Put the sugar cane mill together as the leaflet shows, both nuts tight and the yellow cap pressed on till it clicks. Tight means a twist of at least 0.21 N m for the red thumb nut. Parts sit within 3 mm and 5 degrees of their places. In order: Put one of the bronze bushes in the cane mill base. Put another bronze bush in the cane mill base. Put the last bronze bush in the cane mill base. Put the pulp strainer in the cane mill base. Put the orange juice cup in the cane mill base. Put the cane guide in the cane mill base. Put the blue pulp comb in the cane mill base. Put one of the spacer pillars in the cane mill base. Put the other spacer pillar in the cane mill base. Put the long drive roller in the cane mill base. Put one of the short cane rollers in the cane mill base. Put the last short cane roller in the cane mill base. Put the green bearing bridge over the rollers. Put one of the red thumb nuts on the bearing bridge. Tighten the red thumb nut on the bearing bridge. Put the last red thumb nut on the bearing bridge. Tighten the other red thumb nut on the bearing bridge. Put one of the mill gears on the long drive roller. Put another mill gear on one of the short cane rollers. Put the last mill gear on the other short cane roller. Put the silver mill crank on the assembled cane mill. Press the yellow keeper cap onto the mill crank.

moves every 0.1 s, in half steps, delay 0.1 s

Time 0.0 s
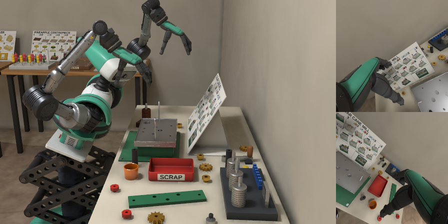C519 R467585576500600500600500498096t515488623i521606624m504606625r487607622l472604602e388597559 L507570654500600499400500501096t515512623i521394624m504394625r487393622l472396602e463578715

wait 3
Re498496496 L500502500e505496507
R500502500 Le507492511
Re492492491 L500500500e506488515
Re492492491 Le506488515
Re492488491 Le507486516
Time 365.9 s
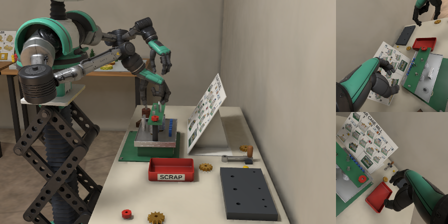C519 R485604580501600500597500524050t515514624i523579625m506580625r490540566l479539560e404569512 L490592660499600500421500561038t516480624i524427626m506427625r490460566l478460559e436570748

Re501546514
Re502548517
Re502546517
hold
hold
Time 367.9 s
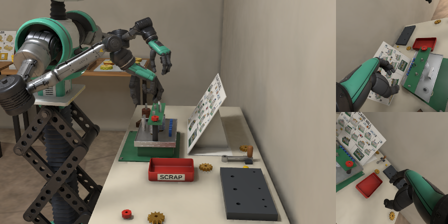C519 R478594550501600500598499522050t515514624i523580625m506580625r490540566l479539560e385577512 L490592660499600500421500561038t516480624i524427626m506427625r490460566l478460559e436570748

R471500383500502500500
R474500383
R474500383499502502500e480512509
R474500386
R475504389499502502500
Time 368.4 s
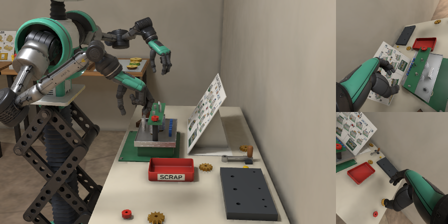C519 R471594521501600501598499520050t515514624i523580625m506580625r490540566l479539560e377589518 L490592660499600500421500561038t516480624i524427626m506427625r490460566l478460559e436570748

R477516401499502502500
R482530415
R486550435
R492570452
R496590473
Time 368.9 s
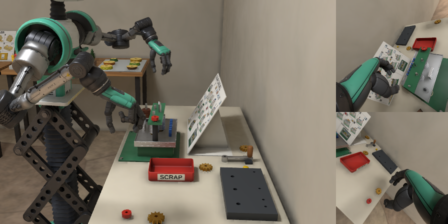C519 R466602500500600501598500520050t515514624i523580625m506580625r490540566l479539560e375591520 L490592660499600500421500561038t516480624i524427626m506427625r490460566l478460559e436570748

R497604487498502499500
R498614496e477532528
R501618498
R501618498
R500618500
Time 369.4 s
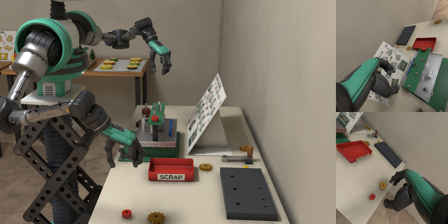C519 R466629497500600500598500519050t515514624i523580625m506580625r490540566l479539560e371598526 L490592660499600500421500561038t516480624i524427626m506427625r490460566l478460559e436570748

R500618500
R500616500
R502602501
R502584501
R500552500
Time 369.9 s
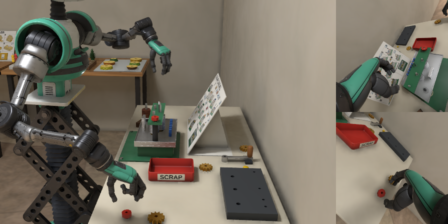C519 R466657498500600500598500519050t515514624i523580625m506580625r490540566l479539560e371605532 L490592660499600500421500561038t516480624i524427626m506427625r490460566l478460559e436570748

R500528500
hold
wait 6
R498500499
hold
hold
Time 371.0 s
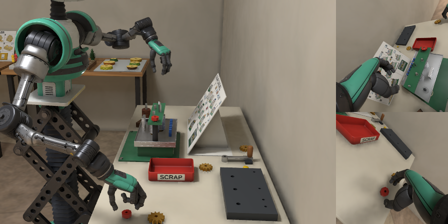C519 R466662497500600500598500519050t515514624i523580625m506580625r490540566l479539560e372607534 L490592660499600500421500561038t516480624i524427626m506427625r490460566l478460559e436570748

hold
R498512506502498501500t500501500
R497526510502496501500t500507500i500497500m500497500r500500499l500500499
R498536509t500502500i500498500m500498500l500501500
R499534504t500505500i500498500m500498500l500501500
R502522501t500511498i500494499m500494499r500501498l500500498
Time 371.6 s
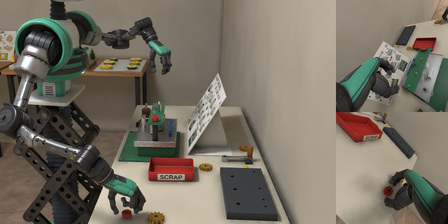C519 R465667499500600501598500521045t515518624i523578625m506578625r490540566l479539559e373608535 L490592660499600500421500561038t516480624i524427626m506427625r490460566l478460559e436570748

Rt500502500i500499500m500499500r499500500l500499500
R500500500t500497500r500500501
Rt500493501
Rr500500501
Rt500504500i500495500m500496500
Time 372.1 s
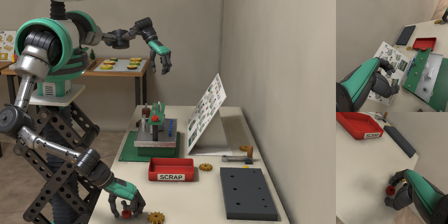C519 R465669499500600501598500521043t515518624i523576625m506576625r490540566l478539559e373608535 L490592660499600500421500561038t516480624i524427626m506427625r490460566l478460559e436570748

Rt500505500
Rm500496500
Rt500503500i500495500m500496500
Rt500503500m500496500
Ri500496500m500496500
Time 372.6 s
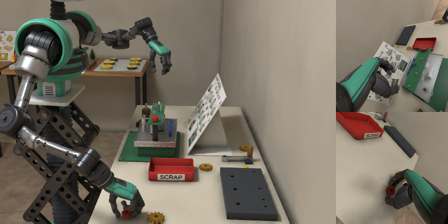C519 R465669499500600501598500521032t515523624i523570625m506571625r490540566l478539559e373608535 L490592660499600500421500561038t516480624i524427626m506427625r490460566l478460559e436570748

Rt500503500i500495500m500496500
Rt500503500i500495500m500496500
Rt500499500i500498500m500496500
Rt500501500m500501500
Rt500508498i500497499m500498499r500500499l501501499
Rt501515496i499494498m500496498r500500497l501501498
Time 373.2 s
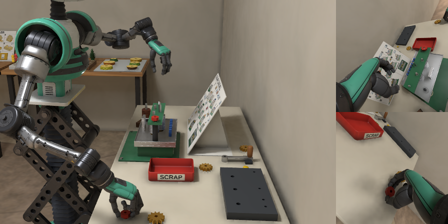C519 R465669499500600501598500521027t515523624i524566626m506566625r490540566l478539559e373608535 L490592660499600500421500561038t516480624i524427626m506427625r490460566l478460559e436570748

Rt501518495i499492497m500492497l501501497
Rr500500497
Rt501515496i499491497r500500497l500500498
Ri499491498r500500497l500500498
Rr500500497l500500498
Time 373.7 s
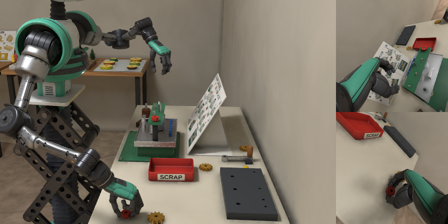C519 R465669499500600501598500521024t515527624i524565625m507566625r490540562l479540556e373608535 L490592660499600500421500561038t516480624i524427626m506427625r490460566l478460559e436570748

Rr500500497l500501498
hold
R500496503500498500500t502516496r500501497l500501498 L503498505500498500500
R500478513500496500500 L525498536500490500500
R500460528498490499500 L550496572500478500500
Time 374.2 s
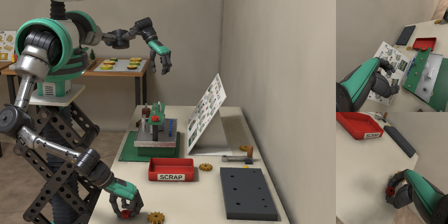C519 R465669499500600501598500521024t515527624i524565625m507566625r490540558l478541553e373608535 L490592661499600500421500561038t516480624i524427626m506427625r490460566l478460559e436570748

R500448560498482499500r500501499l500501498 L562496595500472500500
R497448588500474500500 L564494599500472500500
R498448604500470500500 L565494597501472498500
R498448604500468500500r499502499 L565494594501472498500
R500448604500468500500 L565494594501470498500
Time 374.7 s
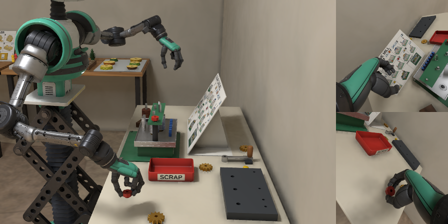C519 R465658515501600499593500537024t515527624i524565625m507566625r490542556l478542551e367607536 L504591681499600500410499543038t516480624i524427626m506427625r490460566l478460559e430567754

R500448604502468501500 L564494596500470500500
R499448605503468500500 L564494596500472500500
R498448604503468500500 L565496594501472498500e507488498
R498448604501468498500 L565494594501472498500e512492495
R500448604500468500500 L560494588501472498500
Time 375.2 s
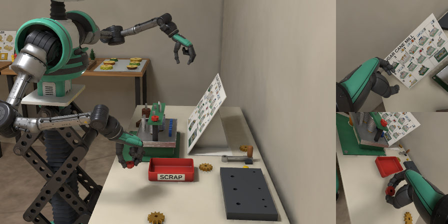C519 R465645540501600500580499560024t515527624i524565625m507566625r490543556l478542551e366605535 L521590705499600499402499519038t516480624i524427626m506427625r490460566l478460559e429565754

R500450604500468500500 L538496557501482498500
R500448604501468498500 L517498524
R499448602501468498500
R497446601503468500500
R499448602502468501500
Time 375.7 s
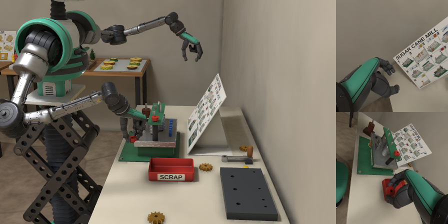C519 R466632566502600499560499580024t515527624i524565625m507566625r490543556l478542551e373604530 L529589718500600500400500506038t516480624i524427626m506427625r490460566l478460559e431565753

R500450604500470500500e577504498
R506454603501474498500e585510510
R510458604501476498500e589516524
R515468605503480500500e593520535
R522474606503486500500e593522550
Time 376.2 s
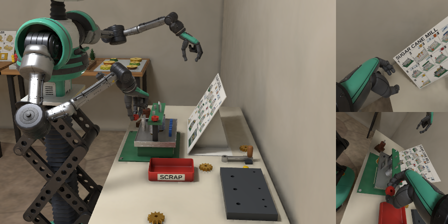C519 R467620592503600500539499592024t515527624i524565625m507566625r490543556l478542551e393605530 L529589717500600500400500506038t516480624i524427626m506427625r490460566l478460559e431565753

R529486607503492500500t503515496i498491497
R535490609
R538496609
R541498608
R541500608501500498500
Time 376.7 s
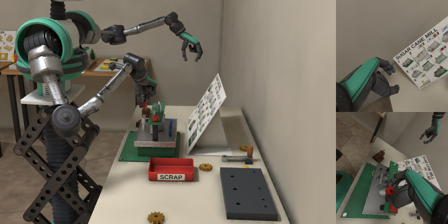C519 R474616619502600500532499595024t517526624i524565625m507565625r490543556l478542551e415609545 L529589717500600500400500506038t516480624i524427626m506427625r490460566l478460559e431565753

R541500611
R541500611e556498590
R542500610t500516496e551490586
R541500608e558470568
R539502601e563452546
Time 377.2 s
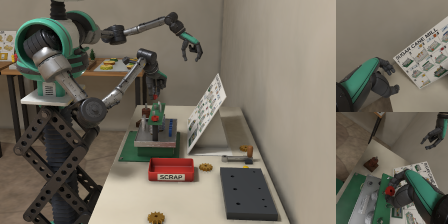C519 R484617646503600500531499595023t517526624i524565625m507565624r490543556l478542551e432608565 L529589717500600500400500506038t516480624i524427626m506427625r490460566l478460559e431565753

R529516572e540466527
R517530540
R507530516
R502520507
hold
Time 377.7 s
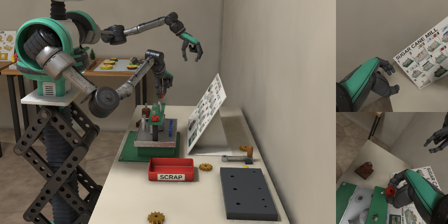C519 R491621662503600500532499595024t517526624i524565625m507565625r490543556l478542551e440602573 L529589717500600500400500506038t516480624i524427626m506427625r490460566l478460559e431565753

hold
hold
R500500500
Rt499516496i498492498
hold
hold
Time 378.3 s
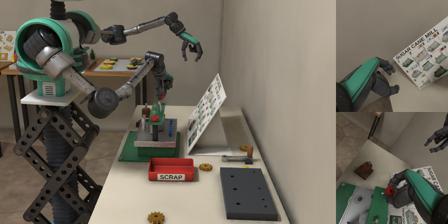C519 R491622662503600501532498595024t516526624i524565625m507565625r490543556l478542551e439603573 L529589717500600500400500506038t516480624i524427626m506427625r490460566l478460559e431565753

hold
hold
R503500500 L503498497
hold
hold
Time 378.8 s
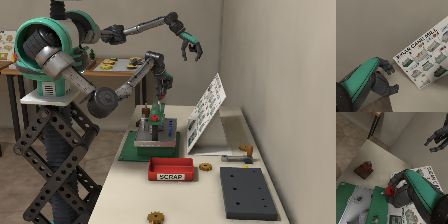C519 R491622662503600501532498595024t515526624i523565625m507566625r490543556l478542551e439603573 L529589717500600500400500507038t516480624i524427626m506427625r490460566l478460559e431565753

hold
R493502499499500504500
R487504497499500507500
R485508496
R490510497501500506500
R496510499
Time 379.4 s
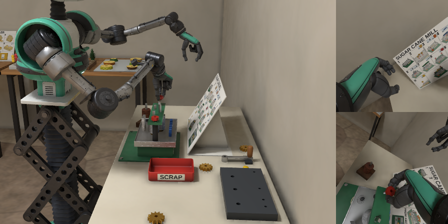C519 R489623662500600501532499595024t515526624i523565625m507566625r490543556l478542551e439603573 L529589717500600500400500506038t516480624i524427626m506427625r490460566l478460559e431565753

R500508500
hold
R499502502
hold
R500502500
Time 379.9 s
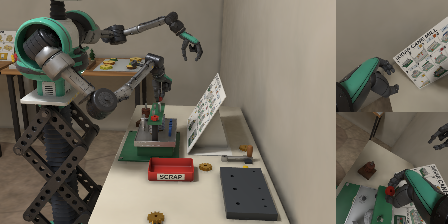C519 R489625661499600501532500595024t515526624i523565625m507566625r490543556l478542551e438604573 L529589717500600500400500506038t516480624i524427626m506427625r490460566l478460559e431565753

hold
R501502498
R500504500
R500508500
R498512499
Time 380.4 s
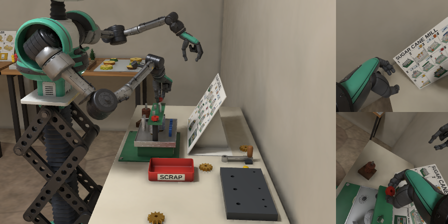C519 R489625662499600501532500595024t515526624i523565625m507566625r490543556l478542551e438604573 L529589717500600500400500506038t516480624i524427626m506427625r490460566l478460559e431565753

R498512499
hold
hold
hold
R500502500500540500500
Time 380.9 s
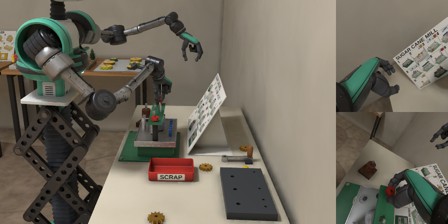C519 R488627662499600501532500595024t515526624i523565625m507566625r490543556l478542551e437605573 L529589717500600500400500506038t516480624i524427626m506427625r490460566l478460559e431565753

R498502499499582502500
R498502499499606502500
R500504500500608500500
R500504500498608499500t503515496
R500504500498608499500
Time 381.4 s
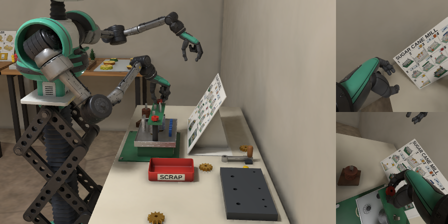C519 R488627662499600502586500551024t514527624i523565625m507566625r490543556l478542551e432610576 L529589717500600500400500506038t516480624i524427626m506427625r490460566l478460559e431565753

R499504502499608502500e501496571 L500500500
R497504500499604502500e531470557
R497502500497578500500e539462537
R498502499497550500500e528470526
R497502500497534500500t504516496m499493498e518480520
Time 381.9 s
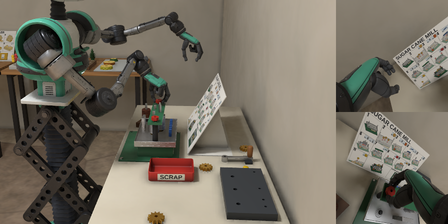C519 R489627662501600502597500475024t514527624i523565625m507566625r490543556l478542551e435607590 L529589717500600500400500507038t516480624i524427626m506427625r490460566l478460559e431565753

R497502500500530500500e514482517
R499504502500528500500e514482517
R499502502499526502500e513482516
R498500509502524501500e542452506
R497502503500524500500e571416486
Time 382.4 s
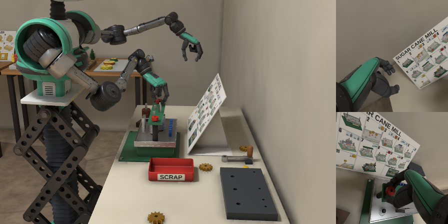C519 R489627662502600502588499452023t515527624i523566625m506566625r490543556l478542551e439603594 L529589717500600500400500506038t516480624i524427626m506427625r490460566l478460559e431565753

R498502499500516500500e560426484
R500502497499508502500
hold
hold
Rt502513496
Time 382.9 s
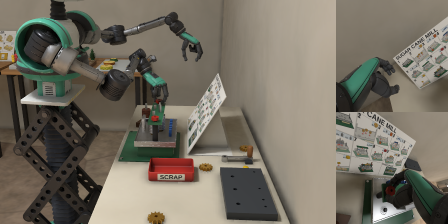C519 R489627662502600501583499445023t515528624i523566625m505567625r490543556l478542551e448591592 L529589717500600500400500506038t516480624i524427626m506427625r490460566l478460559e431565753

Rt501506499i500496499m500497499
Rt499500500i500501500m500501500
Rt500499500
Rt500499500i500502500m500502500
Rt500498500i500502500m500502500
Rt500496500i500504500m500504500
Rt500495500i500506500m500506500r500498504l501498504
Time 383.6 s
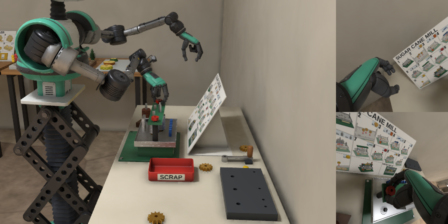C519 R488628662502600501583499445029t515525624i524569626m505569625r490543556l478542551e448591592 L529589717500600500400500506038t516480624i524427626m506427625r490460566l478460559e431565753

Rm501504500r500499503l500499503
Ri500502500r500498507l501498506
Rr500500504l500499503
Rr500500504l501498503
Rr500500502l501499503
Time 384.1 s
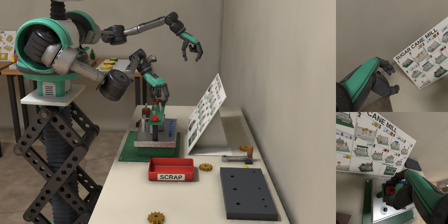C519 R488628662502600501583499445038t515521624i524573626m506574625r490541562l478539556e448591592 L529589717500600500400500506038t516480624i524427626m506427625r490460566l478460559e431565753

R500498500500470500500r500500502l501500502e517478467
R500498500500428500500r500500502
R500498497500398500500l500500501e524468398
R500500497502390501500r500499501l500500501
R498498499502388501500
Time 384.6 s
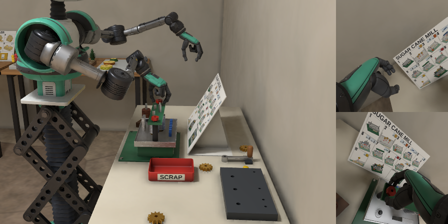C519 R488628662501600501600499490038t515521624i524573626m506574625r490541565l479539559e451587581 L529589717500600500400500506038t516480624i524427626m506427625r490460566l478460559e431565753

R498496499502388501500r500499501
R498496499500388500500
R498496499500388500500
R500496500503390500500
R501496498504396501500
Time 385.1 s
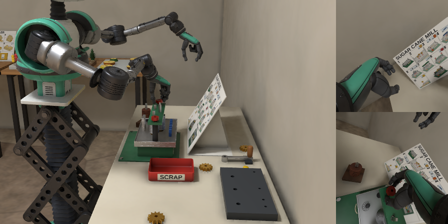C519 R488628662499600499566501575038t515521624i524573626m506574625r490540566l479539559e451581561 L529589717500600500400500506038t516480624i524427626m506427625r490460566l478460559e431565753

R503496500504398501500
R502496501503398500500
R500496503503396500500
R499498502503394500500e518490569
R499498502502390501500
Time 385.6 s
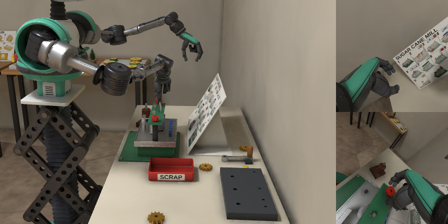C519 R488627661499600499484501599038t515521624i524573626m506574625r490540566l479539559e453578564 L529589717500600500400500506038t516480624i524427626m506427625r490460566l478460559e431565753

R500496500501390498500
R499498502500388500500e509466621
R499500502500388500500e501452635
R499498502500404500500
R499498502500444500500
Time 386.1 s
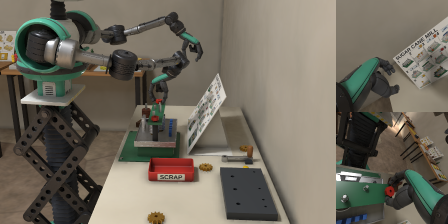C519 R488627661500600500410500544038t515521624i524573626m506574625r490540566l479539559e457571591 L529589717500600500400500506038t516480624i524427626m506427625r490460566l478460559e431565753

R498498499
hold
hold
hold
hold
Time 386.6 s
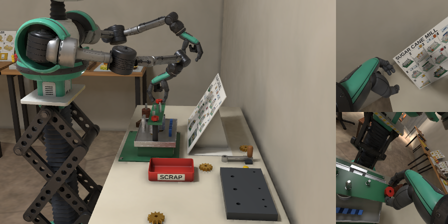C519 R488627661500600500405500530038t515520624i524573626m506574625r490540566l479539559e456568600 L529589717500600500400500507038t516480624i524427626m506427625r490460566l478460559e431565753

hold
R502500501
hold
R500500500
hold
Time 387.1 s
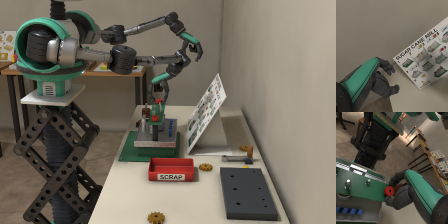C519 R488627662500600500405500530038t515520624i524573626m506574625r490540566l479539559e455568601 L529589717500600500400500506038t516480624i524427626m506427625r490460566l478460559e431565753

hold
Rt500501500i500498500m500499500
Rt500505500i500494500m500496500
hold
Ri500494500m500496500
Rt500499500i500494500m500496500
Ri500494500m500496500
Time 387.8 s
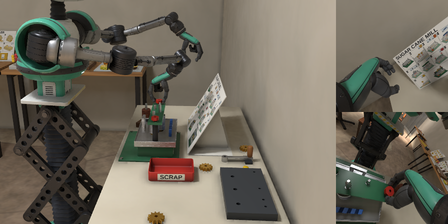C519 R488627662500600500405500530031t515523624i524567626m506570625r490540566l479539559e455568601 L529589717500600500400500506038t516480624i524427626m506427625r490460566l478460559e431565753

Ri500499500m500496501
Rm500496500
Rm500495500
Rm500494500
hold
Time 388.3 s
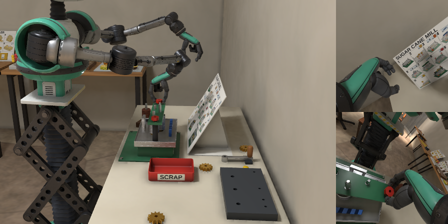C519 R488627662500600500405500530028t515521624i524565626m506564625r490540566l479539559e455568601 L529589717500600500400500506038t516480624i524427626m506427625r490460566l478460559e431565753

Rt500507499i499496499m500498499r500500499
Rt501514497i499493498m500496497r500500497l500501498
Rt501519496i499490497m499493496l501500497
Rt501516497i499492498r500500497l501501497
Rt501511498i499494498m500495498r500500497l501501498
Rl501501498
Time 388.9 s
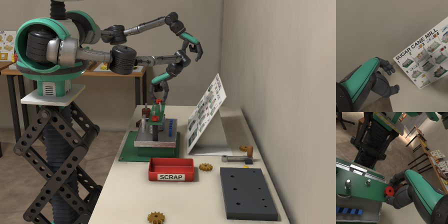C519 R488627662500600500405500530024t515524624i524564625m506563625r490540563l479539557e455568601 L529589717500600500400500506038t516480624i524427626m506427625r490460566l478460559e431565753

R500500500r500500497l500500498
R500500500500502500500l500500498
R500500500500534500500r500501497l500500498
R501500498498574499500e516518399
R501500498500602500500t501512497i499493498r500501498l500501498
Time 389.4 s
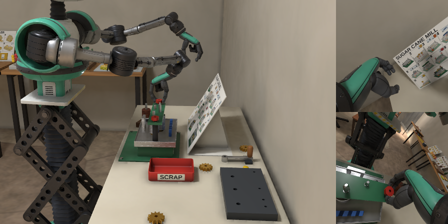C519 R488627662500600499410500543025t515523624i524564625m507563625r490541559l479540553e456569598 L529589717500600500400500507038t516480624i524427626m506427625r490460566l478460559e431565753

R500500497502608501500t501514497i499492498m499494497r500501498
R500500497502610501500t502516496m499493497e494512378
R500500497500610500500i498491498m499492497r500501499l500501499
R498498499500604500500t504516496r500501499
R498500499503596500500
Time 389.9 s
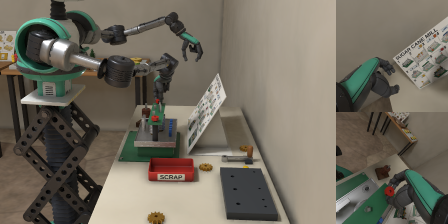C519 R489627662500600499480501598024t513524624i524563625m506563625r490542557l478542551e456572569 L529589717500600500400500506038t516480624i524427626m506427625r490460566l478460559e431565753

R498500499503592500500
R498500499500592500500e495490475
R497500500500592500500
R497502500498598499500
R496502499498606499500
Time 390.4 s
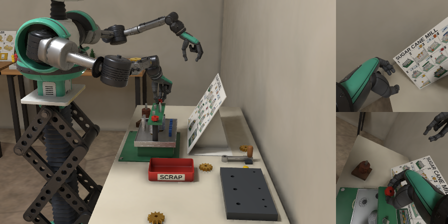C519 R489627662499600501556500583024t514524624i523563626m506563625r490542556l478542551e454570559 L529589717500600500400500507038t516480624i524427626m506427625r490460566l478460559e431565753

R497502500497610500500
R496502502500610500500
R496502502498610499500e507524586
R496502502497610500500
R495502503496610502500
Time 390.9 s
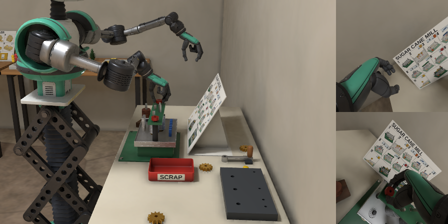C519 R489627661500600502600500505024t514524624i524563626m506563625r490542556l478542551e455576571 L529589717500600500400500507038t516480624i524427626m506427625r490460566l478460559e431565753

R495502503496604502500e496504600
R495502503497568500500
hold
R496502505
R496502505499500502500
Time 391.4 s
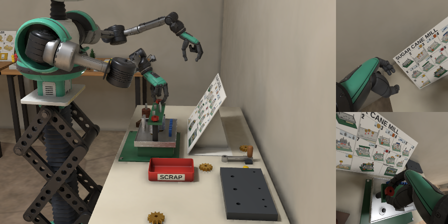C519 R489627661500600501586500449024t514525624i524564626m506563625r490542556l478542551e455578589 L529589717500600500400500507038t516480624i524427626m506427625r490460566l478460559e431565753

hold
Rt502508499i499495499m500496499
Rt499500500i500499500m500499500
Rt500499500i500501500m500501500
Rt500498500i500502500m500501500
Rt501498500i500502500m500502500
